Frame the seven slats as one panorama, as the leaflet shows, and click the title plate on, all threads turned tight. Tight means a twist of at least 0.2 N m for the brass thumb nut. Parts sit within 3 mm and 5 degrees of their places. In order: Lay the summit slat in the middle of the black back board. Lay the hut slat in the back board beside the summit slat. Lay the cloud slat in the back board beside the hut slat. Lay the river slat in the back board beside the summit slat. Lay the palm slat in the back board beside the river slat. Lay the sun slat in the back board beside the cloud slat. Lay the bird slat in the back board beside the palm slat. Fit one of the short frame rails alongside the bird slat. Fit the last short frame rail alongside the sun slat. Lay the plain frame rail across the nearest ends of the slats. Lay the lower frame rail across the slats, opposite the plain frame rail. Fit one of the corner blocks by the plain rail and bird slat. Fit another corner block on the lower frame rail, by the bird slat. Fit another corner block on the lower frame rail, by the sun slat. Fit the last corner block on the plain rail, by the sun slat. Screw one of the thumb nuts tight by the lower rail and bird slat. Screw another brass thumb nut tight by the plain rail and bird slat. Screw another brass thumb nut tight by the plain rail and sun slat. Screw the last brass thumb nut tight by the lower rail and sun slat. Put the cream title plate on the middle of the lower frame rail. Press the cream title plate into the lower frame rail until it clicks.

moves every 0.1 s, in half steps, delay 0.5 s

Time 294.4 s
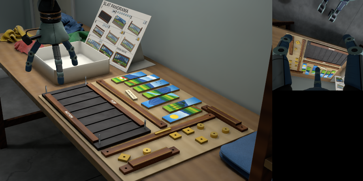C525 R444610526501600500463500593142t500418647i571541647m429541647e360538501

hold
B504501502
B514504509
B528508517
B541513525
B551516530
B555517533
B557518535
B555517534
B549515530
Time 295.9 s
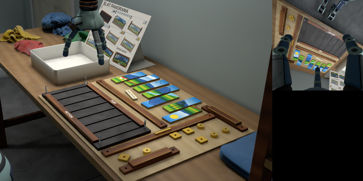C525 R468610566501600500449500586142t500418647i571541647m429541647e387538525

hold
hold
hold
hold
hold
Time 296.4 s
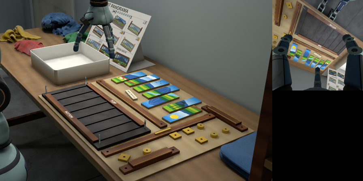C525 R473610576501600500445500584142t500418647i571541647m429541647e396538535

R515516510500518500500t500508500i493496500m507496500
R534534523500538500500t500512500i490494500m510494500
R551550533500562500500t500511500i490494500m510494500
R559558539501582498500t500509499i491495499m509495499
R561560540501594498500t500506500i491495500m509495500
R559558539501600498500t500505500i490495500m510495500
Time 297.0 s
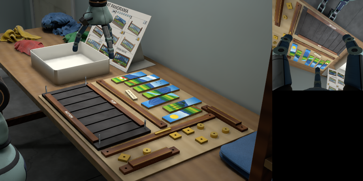C525 R473610576501600500445500584142t500418647i571541647m429541647e396538535

R558556536501602498500t500505500i490494500m510494500
R554556535501604498500t500507500i490494500m510494500
R552554536501602498500t500508500i491494500m509495500
R552552536501602498500t500508500i496498500m504498500
R553550534501600498500t500508500i496498500m504498500
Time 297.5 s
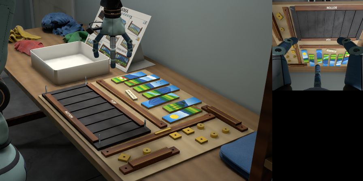C525 R486623585501600500504500600115t500433647i557533647m443533647e411541543

R553552534501602498500t500508500
R553554534501602498500t500502500i491495499m508495499
R553556537502602496500t500520497i471483492m529483492
R559558539502602496500t500507499i492495499m508495499
R563564541501600498500t500501500i507504501m493504501
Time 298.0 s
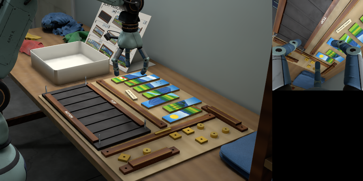C525 R501638594501600499584499554089t500443647i544525647m456525647e428549553

R561572540501586498500t500492501
R554578535501570498500
R534570523503544499500i505503500
R515554510503518499500
R504528502
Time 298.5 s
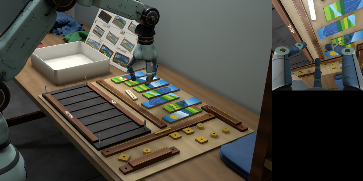C525 R515653604501600499593498462048t500460645i524514643m475514643e444563562

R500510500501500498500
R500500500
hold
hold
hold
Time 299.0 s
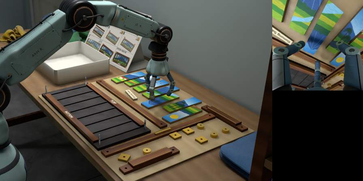C525 R527672612500600500560499420079t500453646i541524647m459524647e456580570

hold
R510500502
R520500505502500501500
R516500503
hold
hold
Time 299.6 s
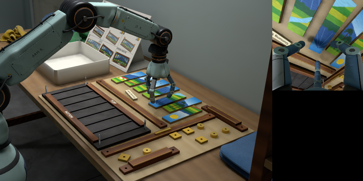C525 R527673612501600500560499420079t500452646i541524647m459524647e456580570

hold
hold
B504500500
B516500500
B531499500
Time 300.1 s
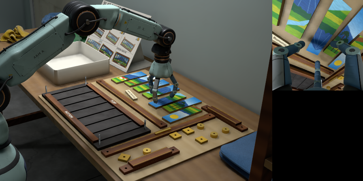C525 R530673612501600501560500420079t500452646i541524647m459524647e458583570

B538499500
R505506503 B534500501
B519500501
hold
hold
hold
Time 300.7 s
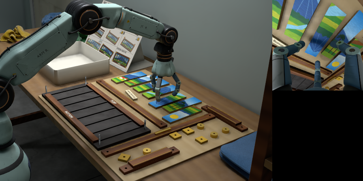C525 R534672615501600501560500420079t500452646i541524647m459524647e463583573

hold
hold
hold
R489496490508500506500
R481494484515500511500
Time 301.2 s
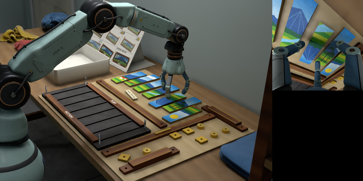C525 R543673621501600501560500420079t500452646i541524647m459524647e471583578

R486494487512500508500
hold
hold
hold
hold
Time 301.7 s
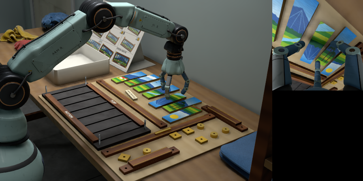C525 R542673620499600503560503420079t500452646i541524647m459524647e471582577

hold
hold
R500514500499500502500
R500528500
R500530500
R500522500
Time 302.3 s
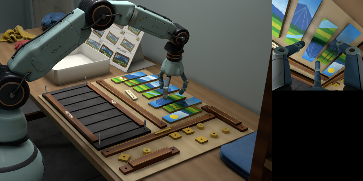C525 R540672619496600508560509421079t500452646i541524647m459524647e470580575

R500516500
R500510500
R497506501
R496504503
R497500505
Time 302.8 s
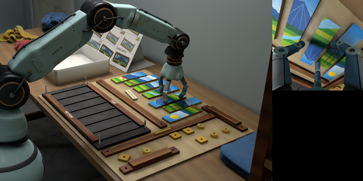C525 R540677619495600508560509421079t500452646i541524647m459524647e472582576

R497500507
R494500508
R495500506
R496498503
R500496500
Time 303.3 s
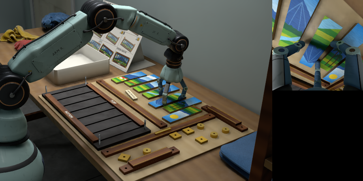C525 R539679619495600508560509421080t500452646i541524646m459524647e472583576

R501490498
R499486497498500499500
R486488487495500497500
R473492478492500494500
R468494474492500494500
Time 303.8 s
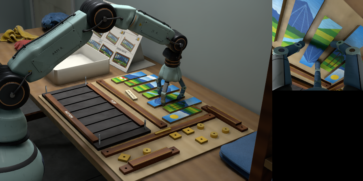C525 R538679621495600508560509421080t500452646i541524646m459524647e471582577

R472496476492500494500
R483498485
hold
hold
hold
